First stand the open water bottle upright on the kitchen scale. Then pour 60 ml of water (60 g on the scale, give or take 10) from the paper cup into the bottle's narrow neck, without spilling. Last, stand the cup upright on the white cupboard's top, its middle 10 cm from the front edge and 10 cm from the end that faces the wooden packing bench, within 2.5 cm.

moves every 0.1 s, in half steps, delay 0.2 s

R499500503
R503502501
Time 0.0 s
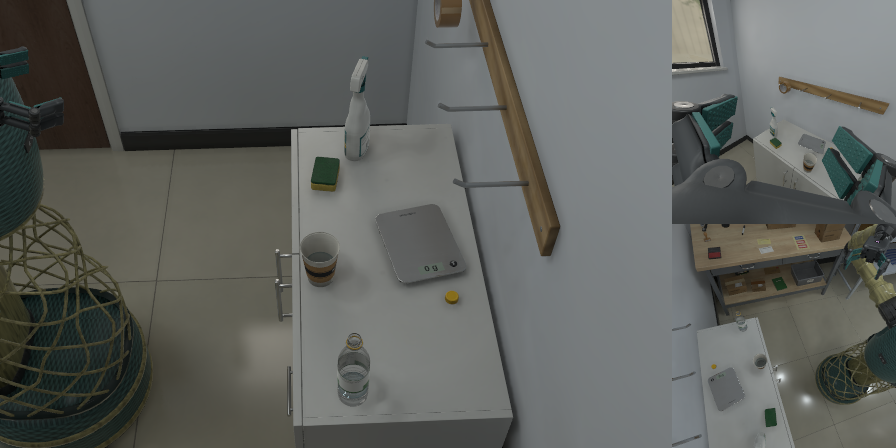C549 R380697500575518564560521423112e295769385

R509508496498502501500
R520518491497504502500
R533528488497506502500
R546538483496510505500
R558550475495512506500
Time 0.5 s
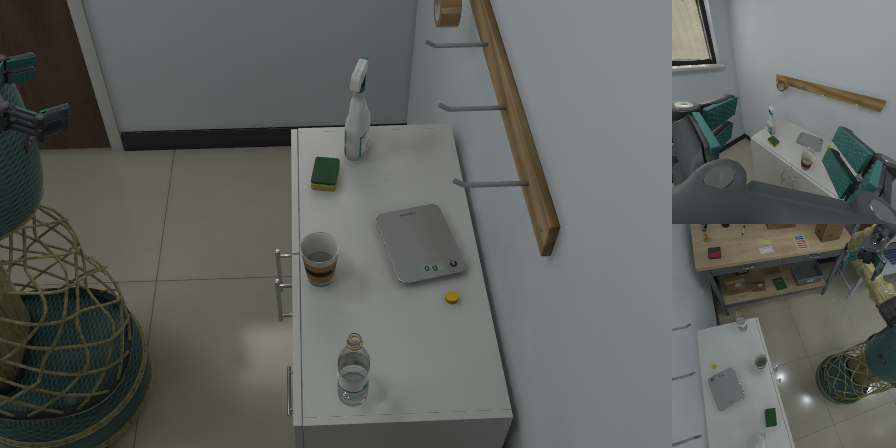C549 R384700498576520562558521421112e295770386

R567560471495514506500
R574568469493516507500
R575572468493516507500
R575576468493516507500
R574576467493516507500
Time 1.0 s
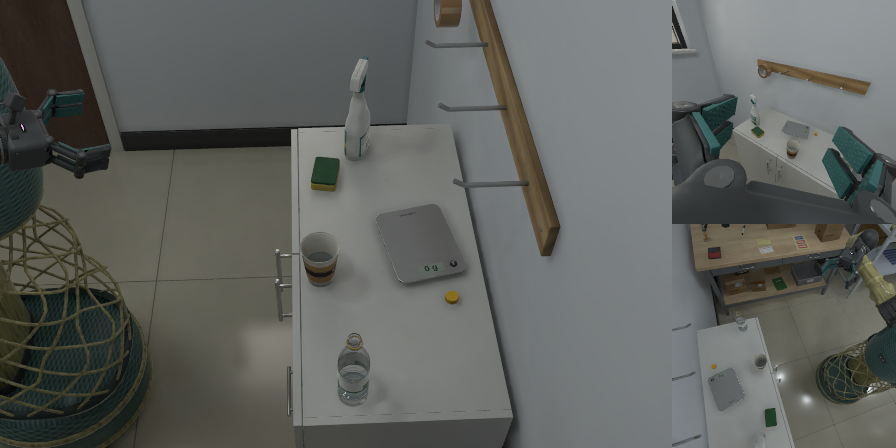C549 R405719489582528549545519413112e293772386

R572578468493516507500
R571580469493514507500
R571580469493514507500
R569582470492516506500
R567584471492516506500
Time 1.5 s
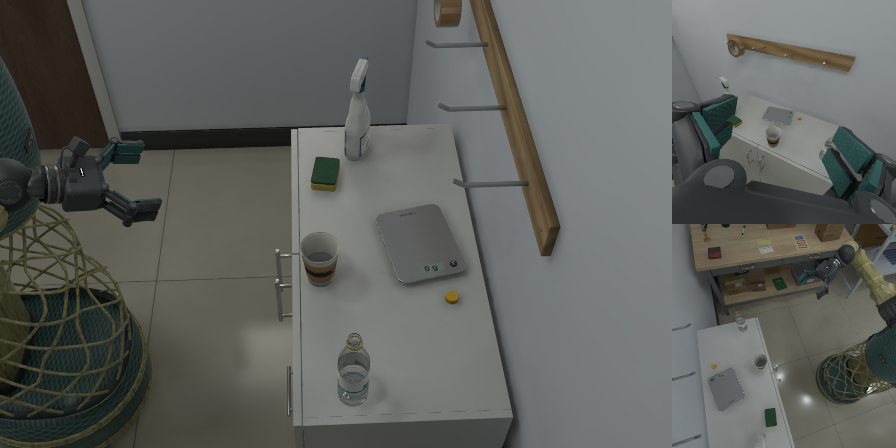C549 R422738480585536538534517407112e294772386

R567584471493514507500
R567584471493514507500
R565586471495514506500
R563586472495514506500
R561586473492514506500
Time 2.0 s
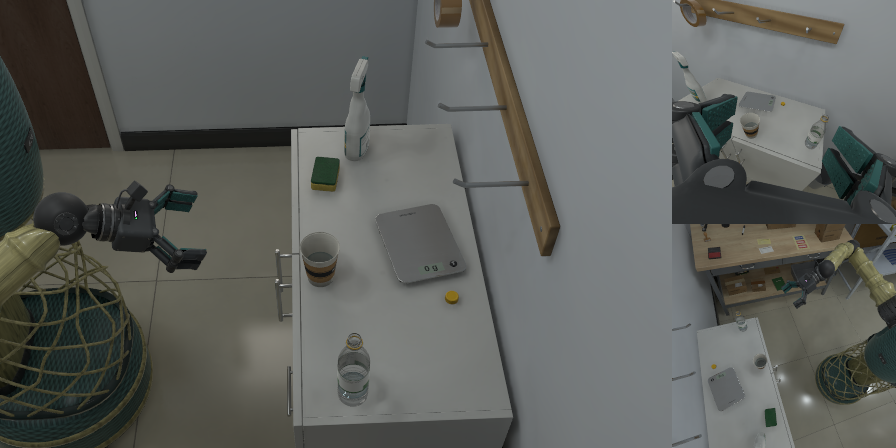C549 R441762472587543524521513403112e300769386

R562588475492514506500
R561590476495512506500
R560588474495512506500
R559590472493514504500
R558590475493514504500
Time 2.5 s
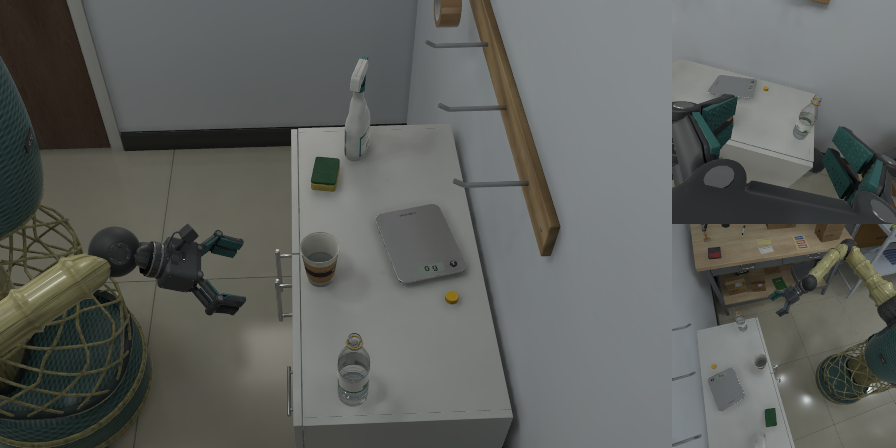C549 R457786465586549512509508401112e311766387

R559590477495512506500
R558592475495512506500e561498512
R554588476493512504500e559504513
R549582479495510503500
R542566484495508503500
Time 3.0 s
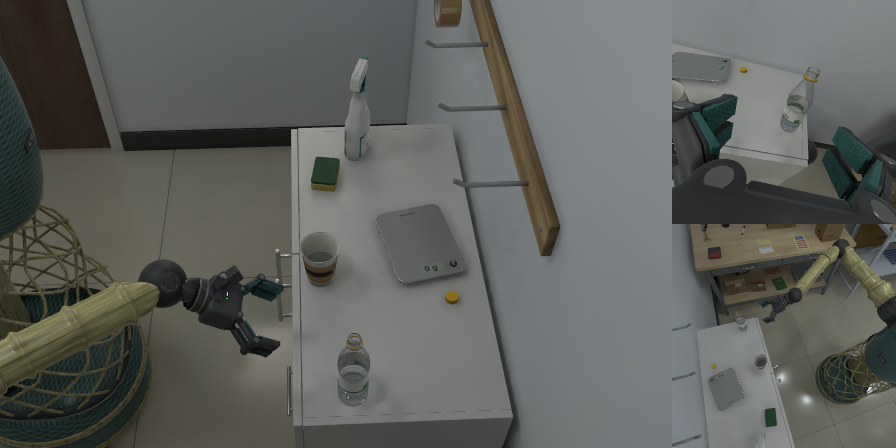C549 R473811457584554499498503400112e326764390

R533554488497508502500
R523536491498506501500
R514524495498504501500
R508512497498502501500
R503504501
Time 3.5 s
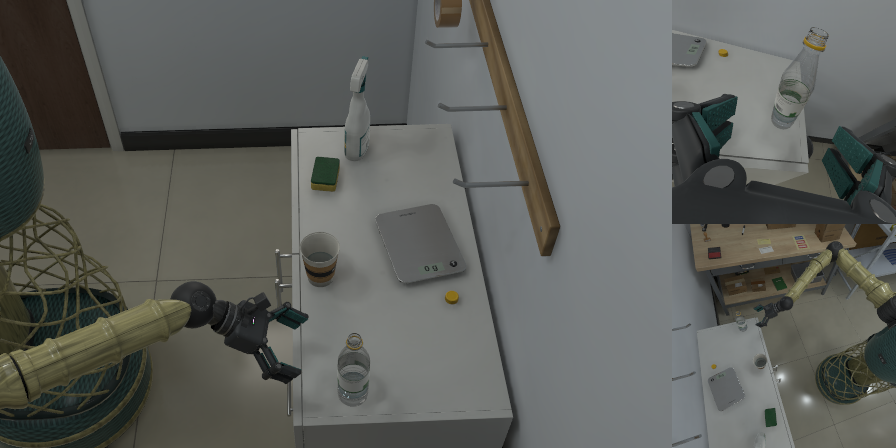C549 R481824454583556493492500400112e336764392

hold
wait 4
R499496503
hold
hold
hold
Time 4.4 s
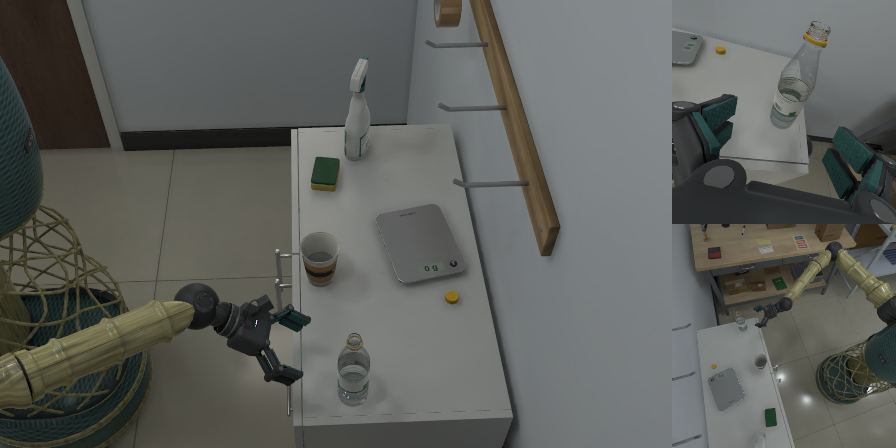C549 R482825454583556493492500400112e337764393

R509500499
R519502497
R536508492
R548512489500500500483
R561514487
R570514489e555502523
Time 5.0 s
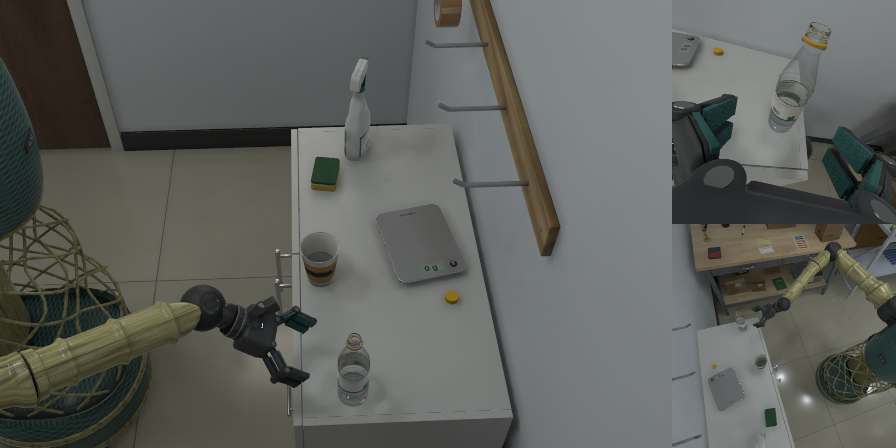C549 R487826452583556493492500400112e342764395

R566514491e553502525
R557514495e546504522
R545508496
R533508499
R521506498
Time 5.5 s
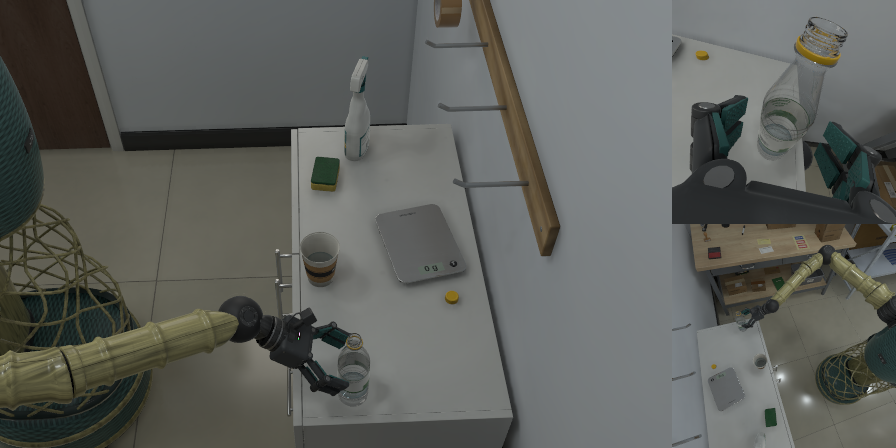C549 R504830450583556493492500400095e355764401

R513502501
hold
hold
R498498501500500500462
hold
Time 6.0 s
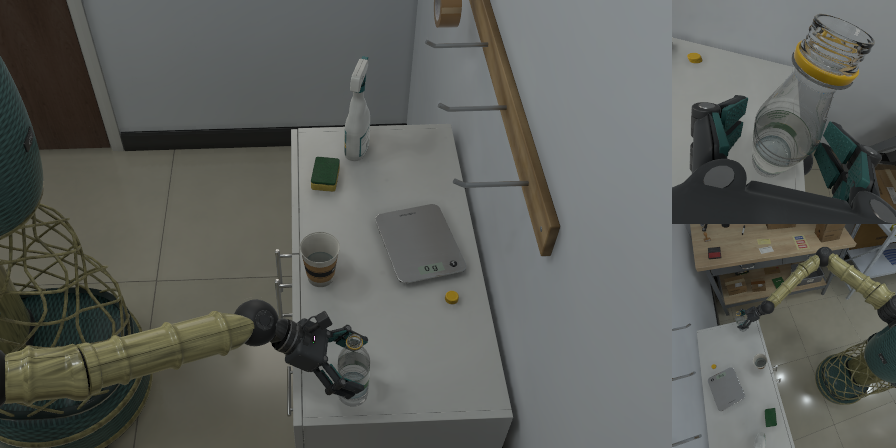C549 R509831449583556493492500400095e358764402

hold
hold
hold
hold
hold
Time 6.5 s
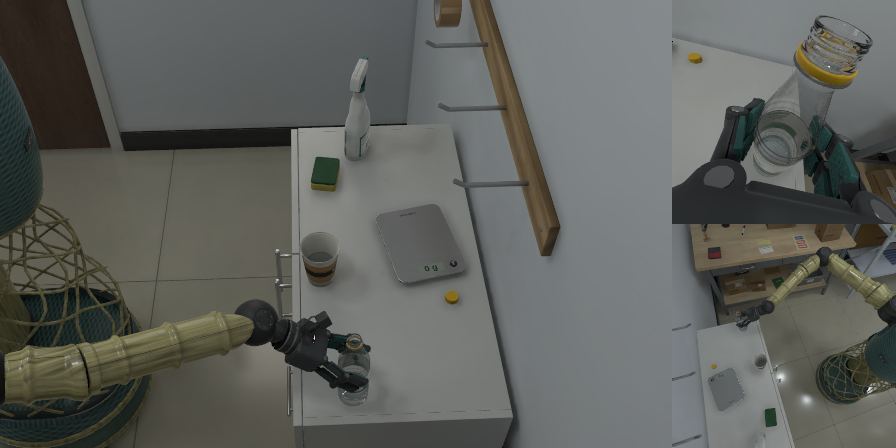C549 R509831449583556493492500400060e358764402

R499492503
R499480503
R499464503
R498454501
R498456501
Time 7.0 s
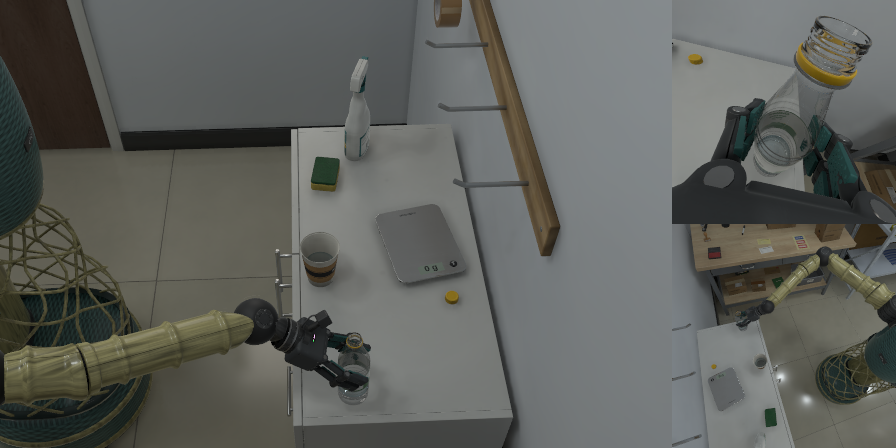C549 R509829449583556493492500400059e357763402

R498472501
R501486502
hold
hold
hold
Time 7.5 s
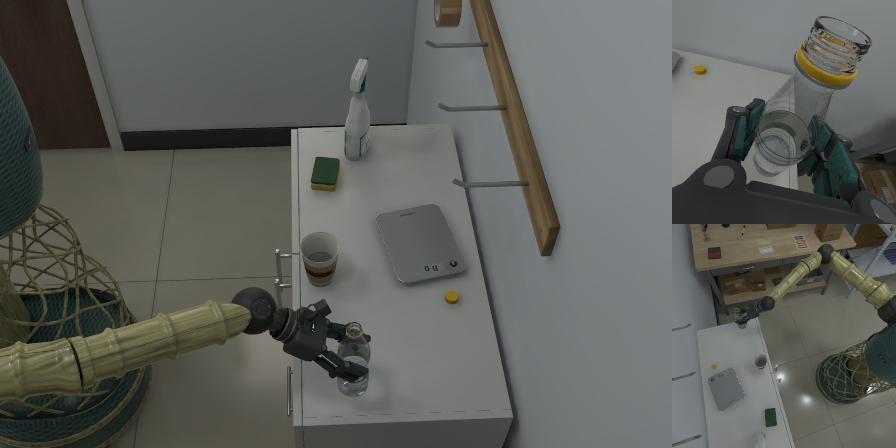C549 R509822449583556493492500400059e356761401

R502492511
R509488523500498500500
R515480543
R520474559500496500500
R527468576
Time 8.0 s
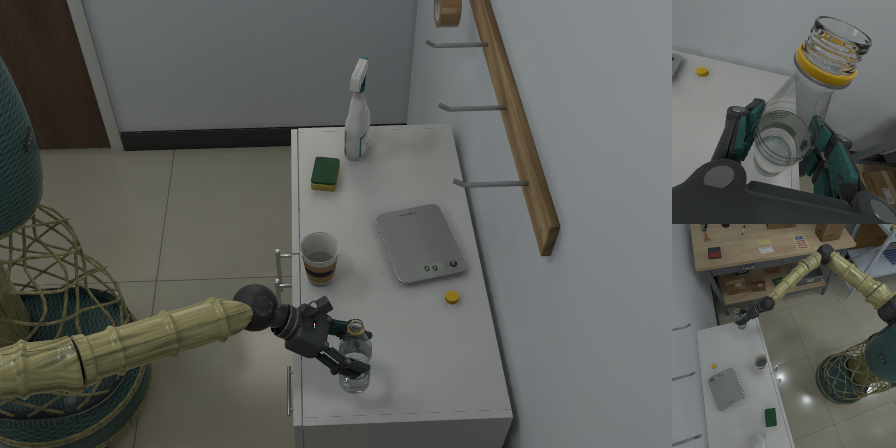C549 R510820452583556494492500400059e359759403

R530466584498496501500
R533468591499494498500
R533472591499494498500
R533478591500496500500e554490543
R533480591500494500500e557494548
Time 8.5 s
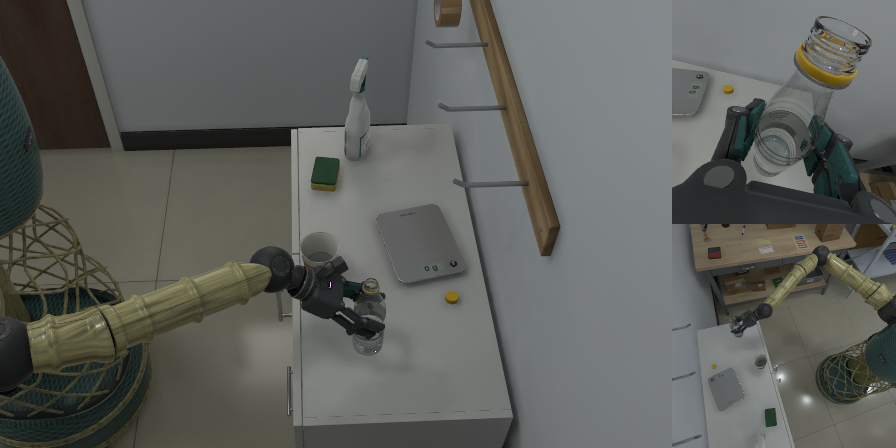C549 R518812474583556497497500400059e373755413

R534486593500494500500e556492551
R534486593500494500500e555492552
R532492594500494500500
R532496594
R532502594499496498500
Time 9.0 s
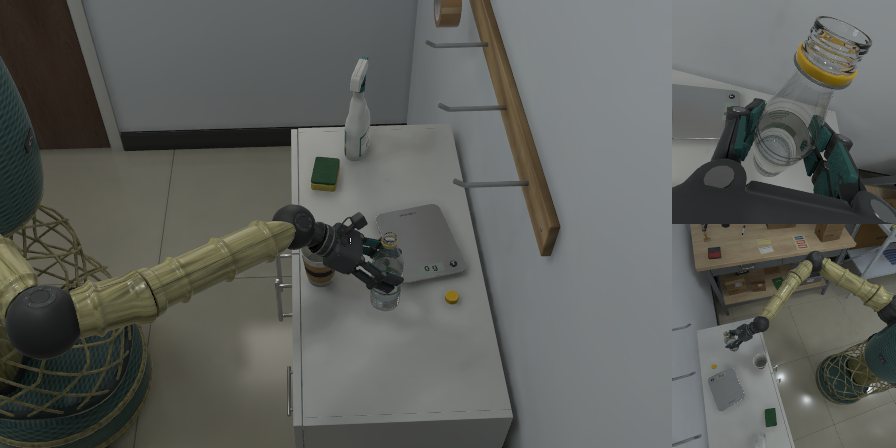C549 R529808501583556502502500400059e388753427

R534506593499494498500
R533510591500494500500
R533514591500494500500
R532518590500494500500
R532522590500494500500
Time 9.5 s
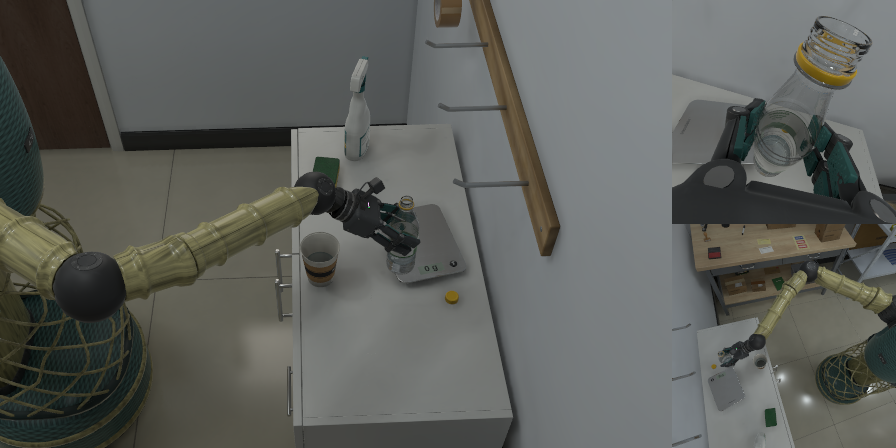C549 R538811526582556506507500400059e402753444

R530526586e539524568
R529528582501496497500
R523532566501496497500
R517528549500496500500
R507528529
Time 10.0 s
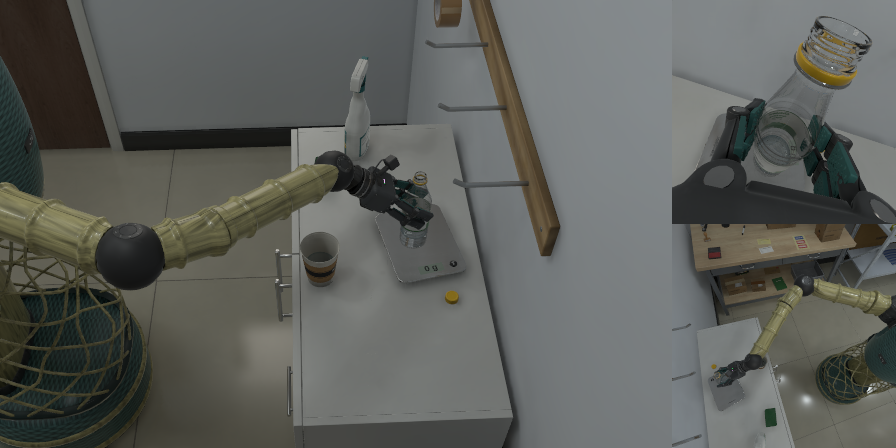C549 R546818546582556509511500401059e413759463

R505528514
R502526503
R500520500
R497514499
R497508502
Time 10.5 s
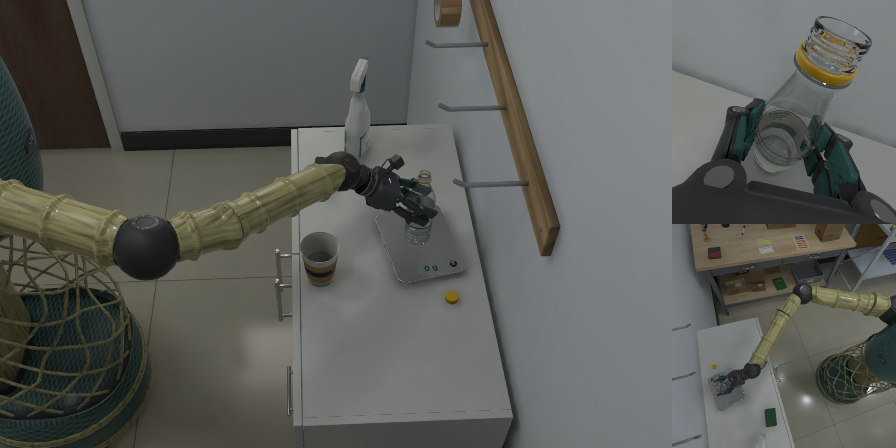C549 R548826552582556510512500401059e415763467

R498504501
hold
hold
R499504503500500500540
hold
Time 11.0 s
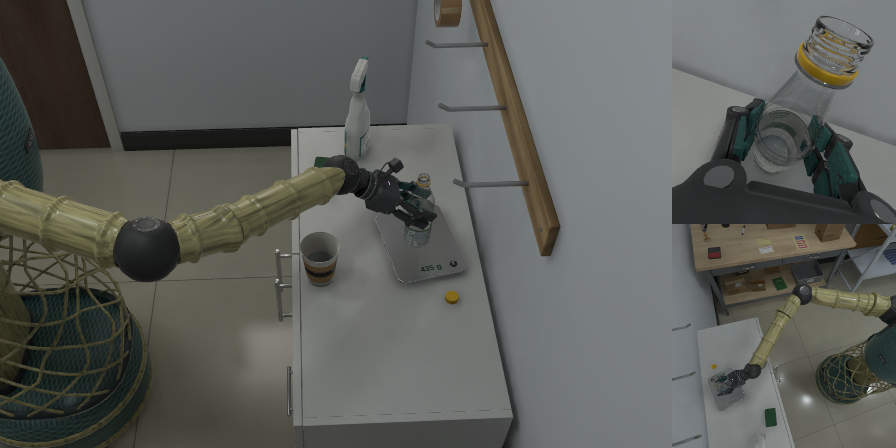C549 R548827552582556510512500401059e415763467

hold
hold
hold
hold
R496496501
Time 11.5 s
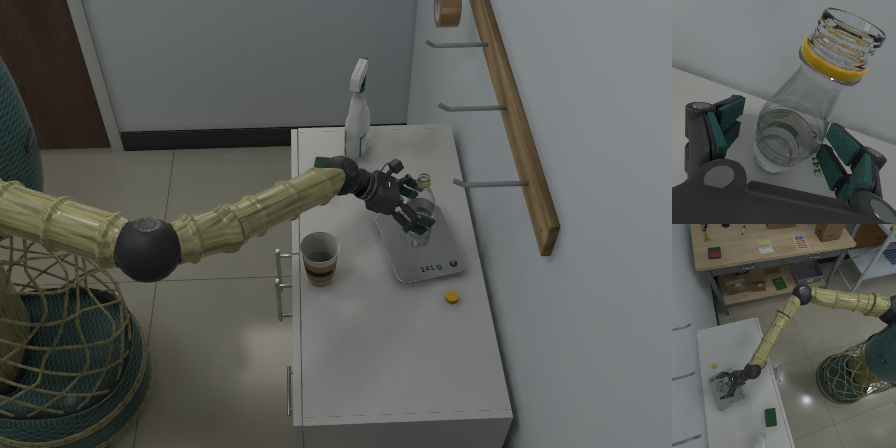C549 R548828552582556510512500401099e415764467

R487492499
R476482497
R462474494
R447464493
R437458492
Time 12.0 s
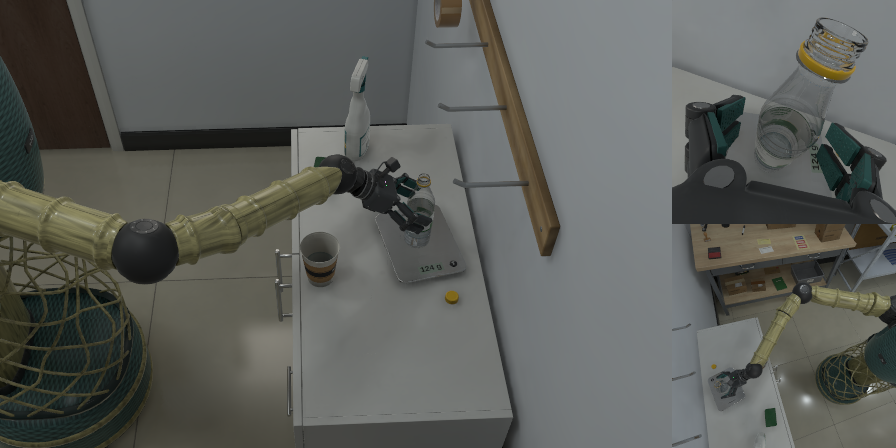C549 R544825552582556510512500401099e413761463

R431452487500500500513
R427456482
R423458475500502500500e464480440
R418464469e460484438
R415472464501504502500e456486435
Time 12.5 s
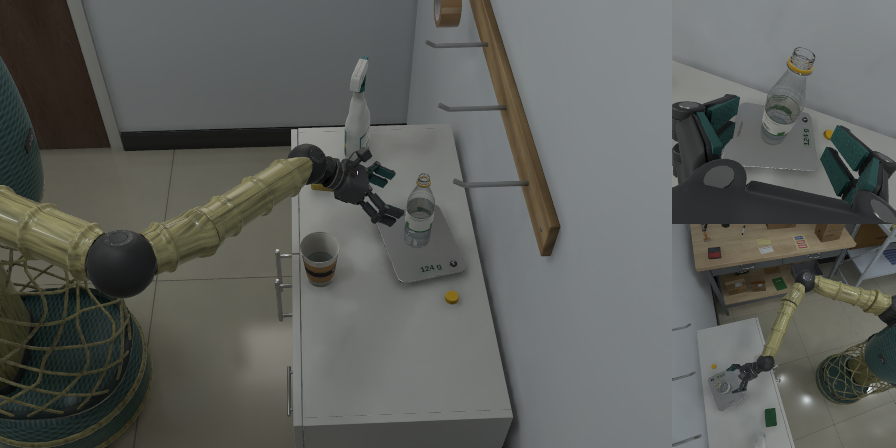C549 R526814548583555510512500401112e405754448

R410482460499504503500
R408494461498504501500
R408506461500504500500
R411518461501504502500
R413530460499504503500
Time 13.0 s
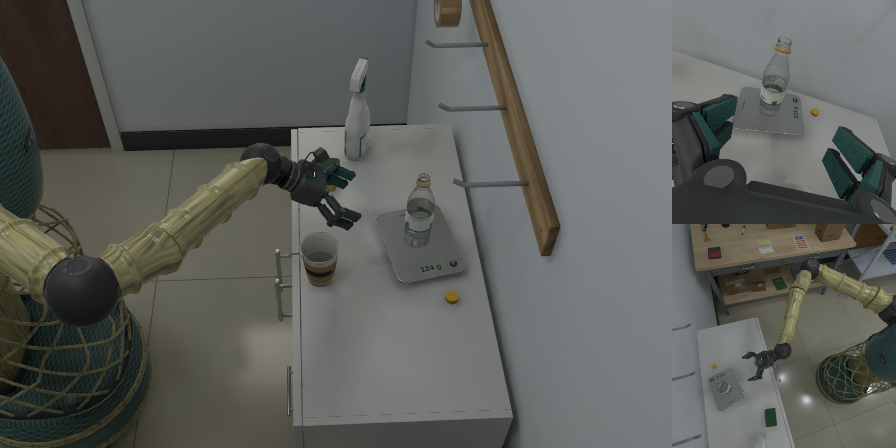C549 R502808538583555507509500400112e392752431

R415540461498504501500
R419548463e455532451
R426552466500504500500
R437552471
R452542479
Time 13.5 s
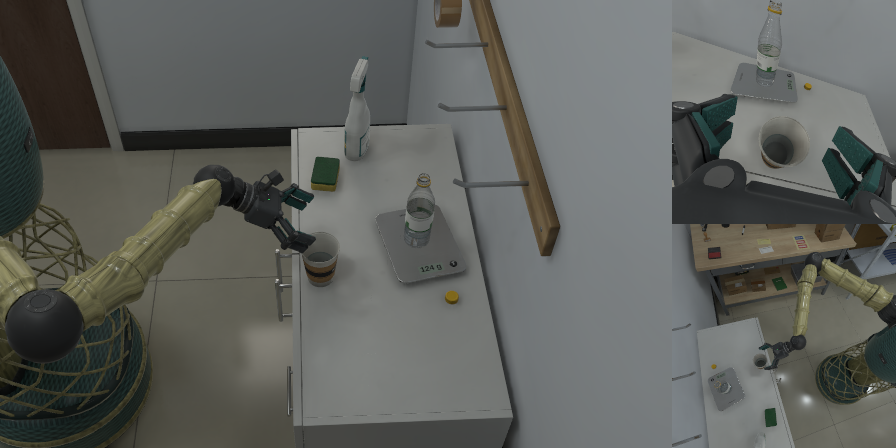C549 R477819526583556504505500400112e380758418

R468528488
R482516495
hold
hold
hold
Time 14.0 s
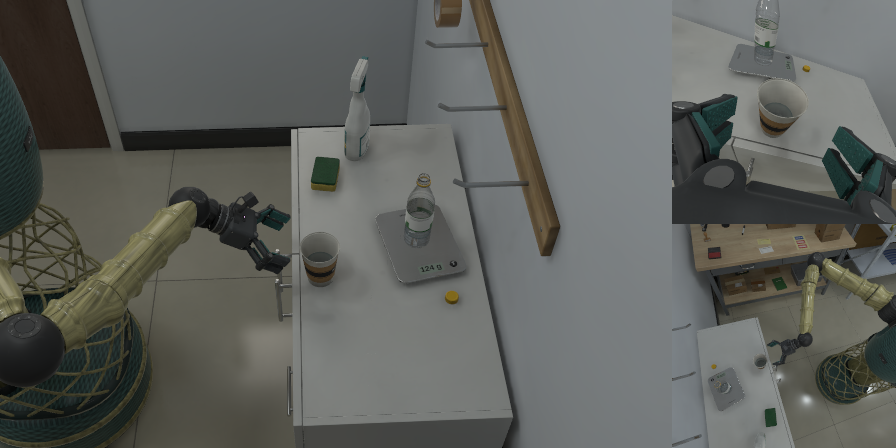C549 R470826523583556504505500400112e376762414

hold
R504508502
R509518503
R519532506
R527544508
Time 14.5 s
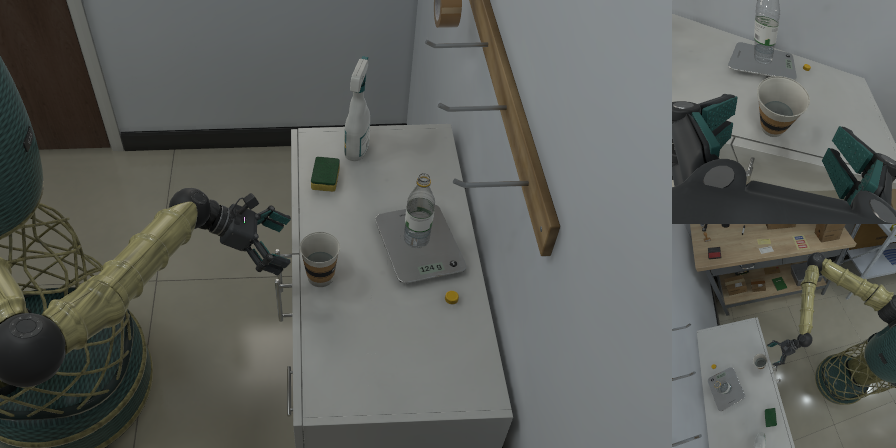C549 R471828523583556504504500400112e377763415

R537554509
R546556507
R551548507
R547540505
R538526503500500500500
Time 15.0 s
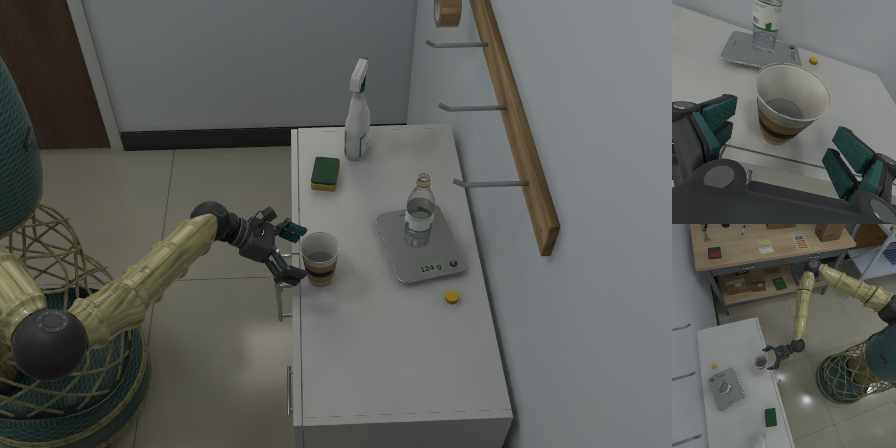C549 R482842525583556503504500400112e384768421

R528518503
R518512502
R510508500
R504502499
hold
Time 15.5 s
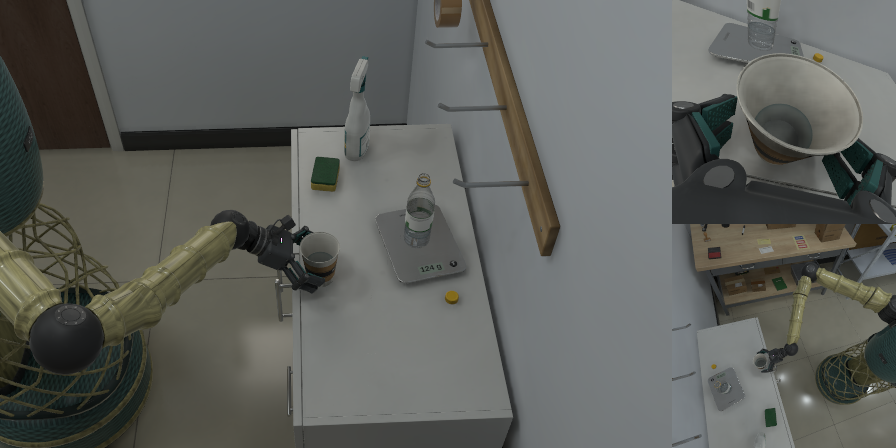C549 R489847525583556503504500400112e387770425

R499498503500500500460
R499498503
hold
hold
hold
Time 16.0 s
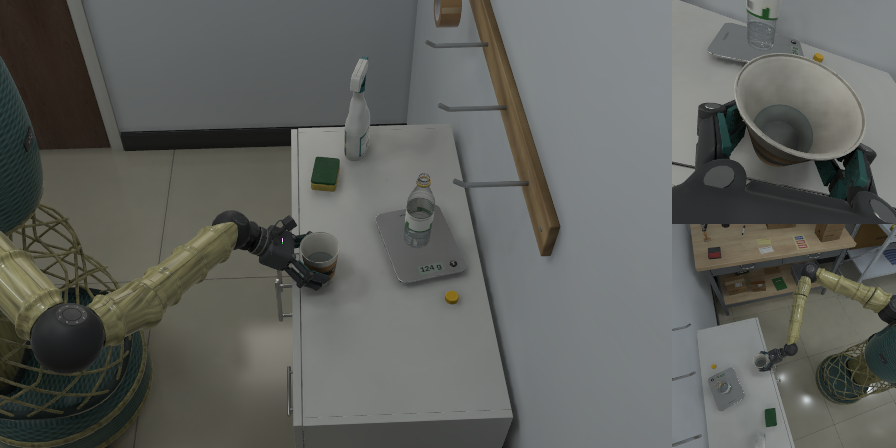C549 R489847525583556503504500400077e388770425

hold
R500498500
R500490500
R500478500
R498460501e496486493
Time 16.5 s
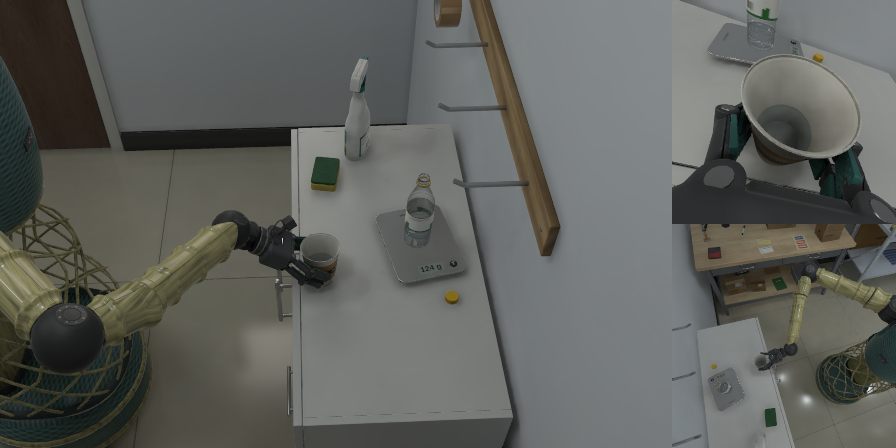C549 R489846525583556504504500400073e387770425

R498448501e493482493
R500454500
R501468502500500500497
R499488503500500500496
R499494503500500500509
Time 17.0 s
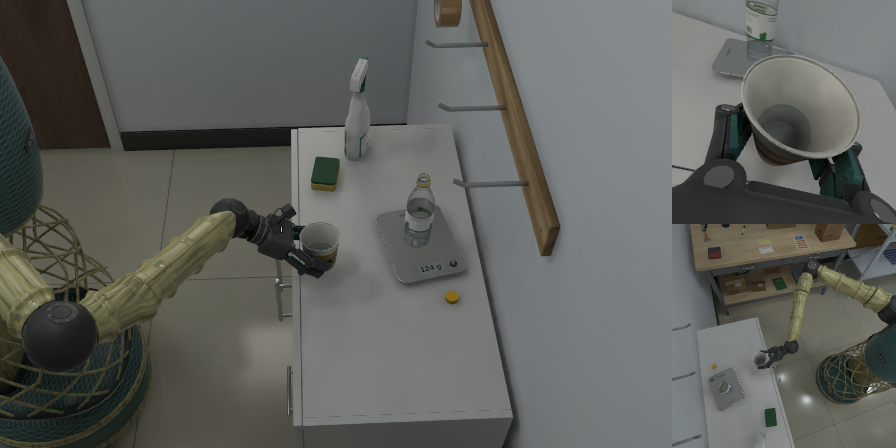C549 R489836525583556503504500400072e386765423

hold
R498500501
hold
hold
hold
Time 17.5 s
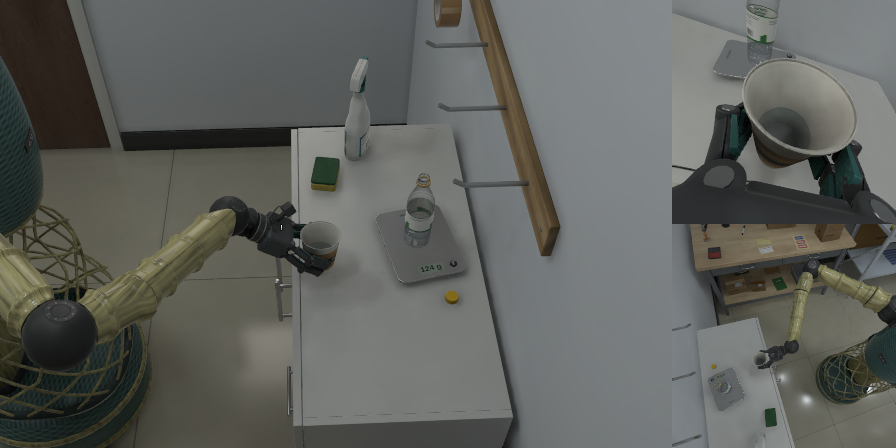C549 R489836525583556503504500400072e386765423

R504494499
R512488499501502497500
R523482501502502496500
R533476502502502496500
R545464499499504496500
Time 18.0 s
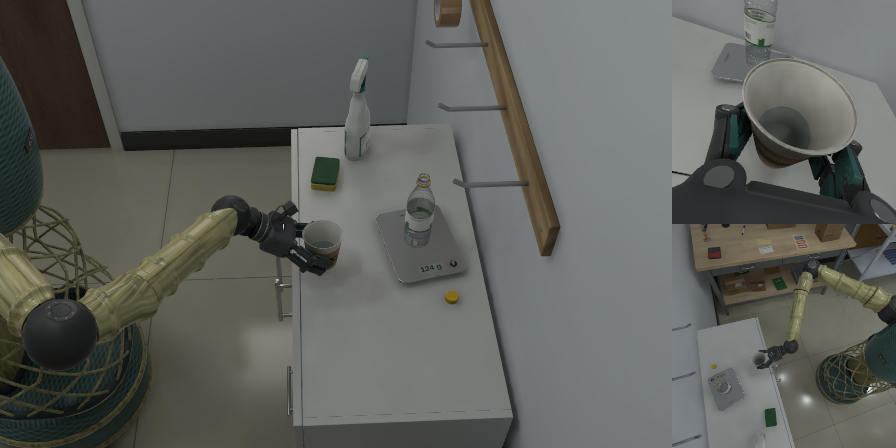C549 R492834525583555503503501400072e387765424

R554456497498504497500
R564450498493504500500
R569446499487504502500
R570446501481504503500
R571446498477506506500
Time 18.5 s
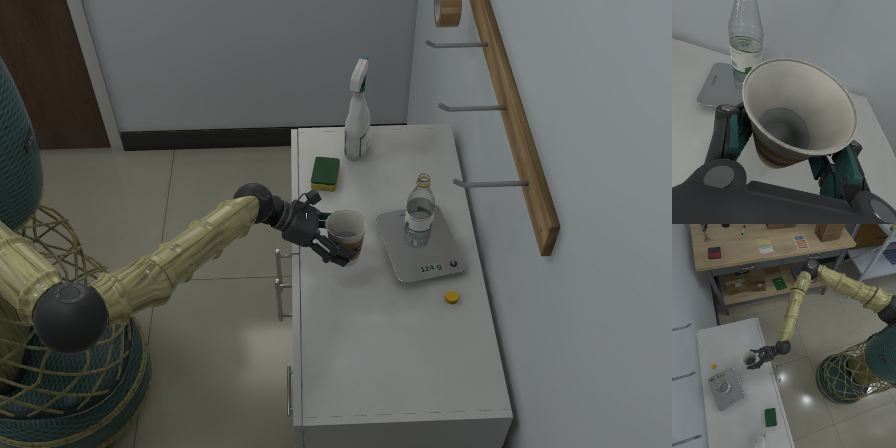C549 R507823524584554498500496400072e393758431

R571446498474506508500e542460561
R568446497471504507500e538458563
R565448499470504509500e538456571
R562452502468504510500e538464573
R553456507470504509500e536466575
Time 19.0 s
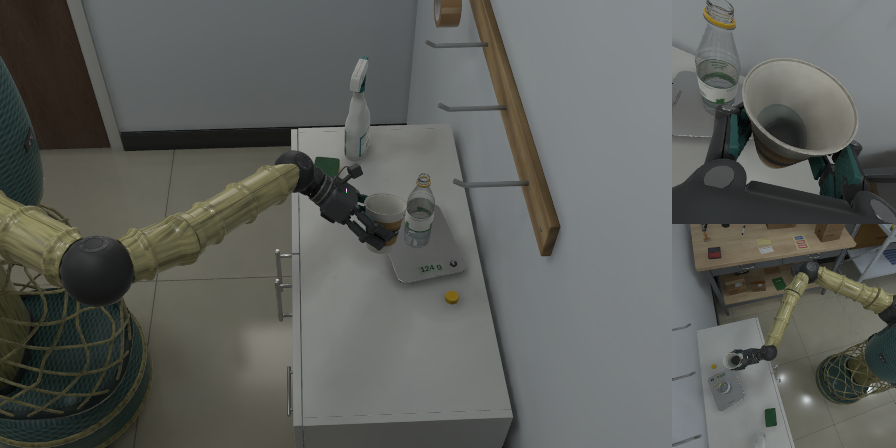C549 R527809523580557481497471404073e403746447

R543464510470504509500
R532470515470502509500
R522478519471502507500
R515484522474502508500
R510490522477500509500
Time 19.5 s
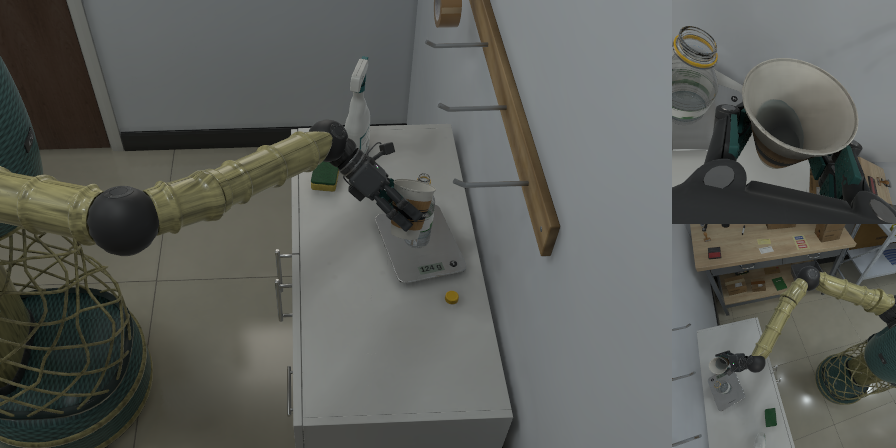C549 R538800526574556463499446416073e411738466

R505494518480500506500
R503496515485500503500
R502496511489500502500
R500496507494500502500
hold
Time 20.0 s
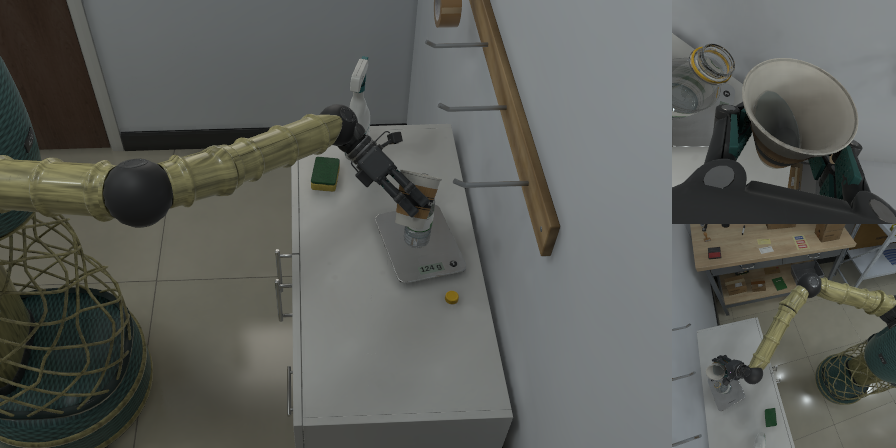C549 R540799531571553453502433426073e415736477

hold
hold
hold
hold
hold
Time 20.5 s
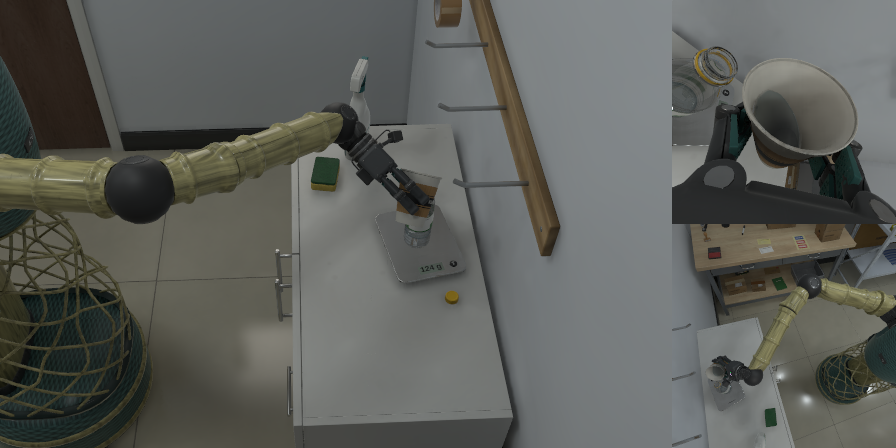C549 R540799531571553453502432427073e415736478

hold
hold
hold
hold
hold
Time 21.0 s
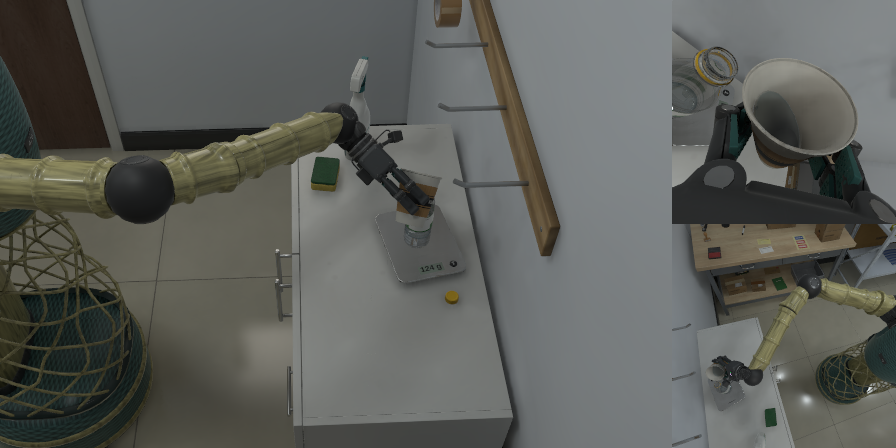C549 R540799531571553453502432426073e415736478

R499500503495500503500
R499500506491502504500
R500500510488502503500
R499502513488500503500
R498500511486500505500
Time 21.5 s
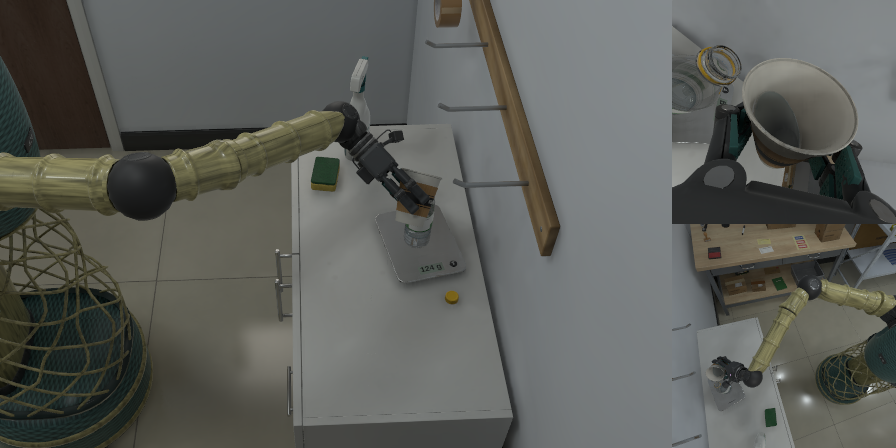C549 R540799532569552450503428430073e416736481

R499498506485500506500
R499494503483500507500
R499492503485500506500
R497490499486500505500
R498490497488500503500
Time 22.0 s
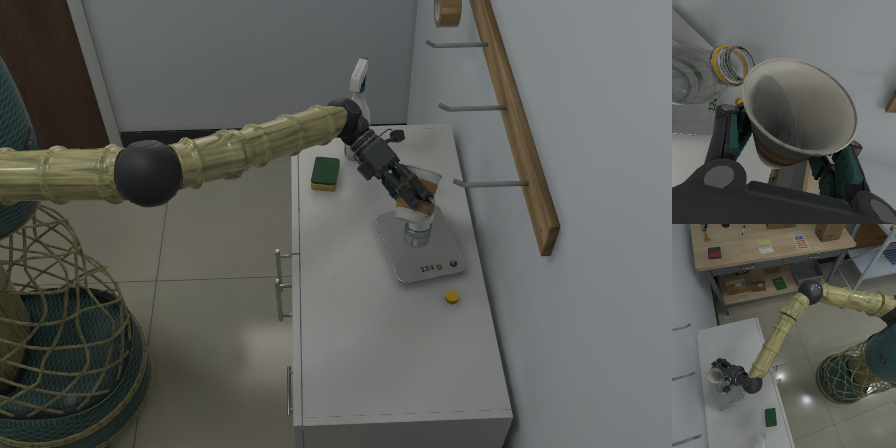C549 R540799534567548443507420441073e417735488

R499494498491500501500
hold
R498498501498500501500
R500496500498500501500
hold
